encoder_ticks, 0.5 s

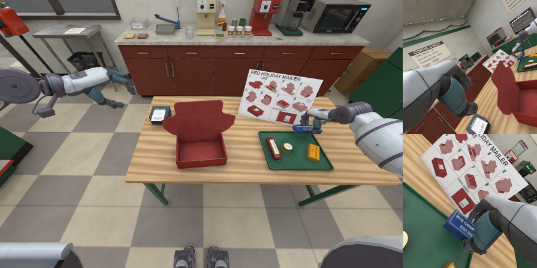R joints 29 64 -21 88 54 -50 4, 677 -620 91, 1 -15 -99, 100 7 0, 52, tips 21 17 153, 30 90 154, 5 89 154. L joints 120 90 -113 126 110 -20 -26, 575 292 381, 36 -35 -86, -60 62 -51, 46, tips 22 -25 153, 30 -91 154, 6 -92 154. Torso joints 542. Base. Head 0 52. Camera 138 0 714, 62 0 -79, 0 -100 0
2379,2778,1813,3047,2667,1478,2096,52,21,17,153,30,90,154,5,89,154,3417,3066,759,3483,3302,1825,1748,46,22,-25,153,30,-91,154,6,-92,154,542,0,0,2048,2049,2640

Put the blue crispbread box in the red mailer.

2370,2785,1814,3068,2676,1479,2090,37,21,28,152,30,85,154,6,84,153,3417,3067,760,3483,3302,1824,1748,47,22,-25,153,30,-92,154,6,-92,154,542,0,0,2048,2049,2640
